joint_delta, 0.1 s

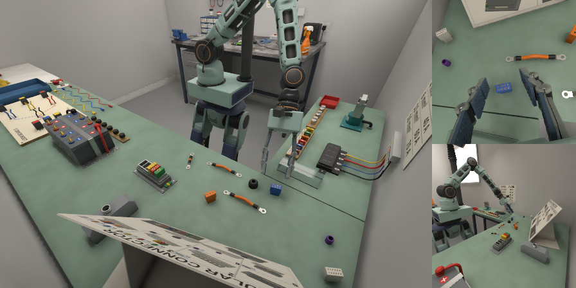R joints -99 42 -34 109 141 -15 95, 338 499 955, 58 20 -79, 31 -95 -1, 59. Torso joints 408. Base. Camera 779 624 1406, -60 -50 -62, -61 79 -4

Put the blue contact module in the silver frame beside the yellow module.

R515506532468494458524500 B500500500
